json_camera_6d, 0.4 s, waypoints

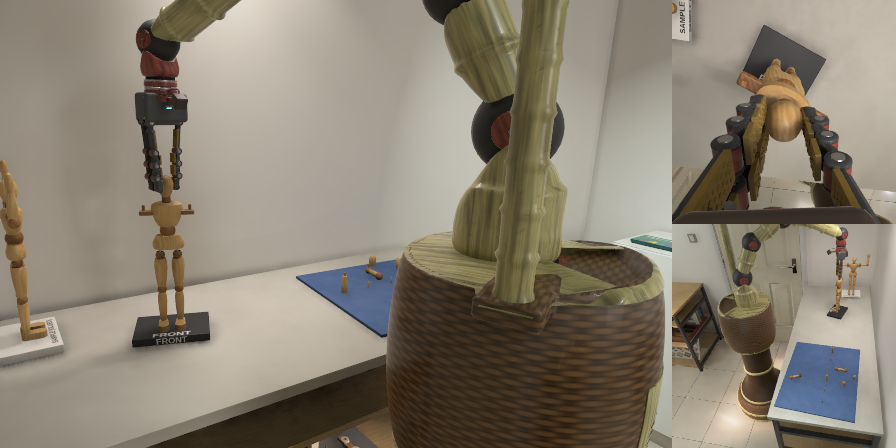R -358 -91 1059, -3 97 25, 70 -15 70, 29. Base. Camera 1341, 3 -97 -24
{"arm": {"position": [-0.358, -0.091, 1.059], "rotation": [-0.712, -0.196, 0.674, 0.701, -0.153, 0.697], "gripper": 0.029}, "base": [0.000, 0.000, 0.000]}

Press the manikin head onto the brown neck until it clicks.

{"arm": {"position": [-0.360, -0.085, 1.061], "rotation": [-0.713, -0.188, 0.676, 0.701, -0.156, 0.696], "gripper": 0.044}, "base": [0.000, 0.000, 0.000]}
